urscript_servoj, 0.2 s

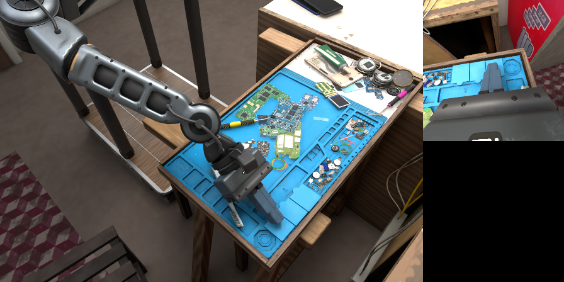R joints 79 87 -113 101 33 -26 -118, 912 -288 28, 79 -1 -61, 0 -100 1, 0. Torso joints 180. Camera 1038 -513 585, -48 39 -79, 71 70 -9
servoj([1.3736, 1.5235, -1.9799, 1.7648, 0.5717, -0.4562, -2.0629])
rq_move(255)
set_torso([0.180])

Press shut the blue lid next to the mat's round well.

servoj([1.3666, 1.5226, -1.9909, 1.7545, 0.5799, -0.4536, -2.0647])
rq_move(254)
set_torso([0.179])
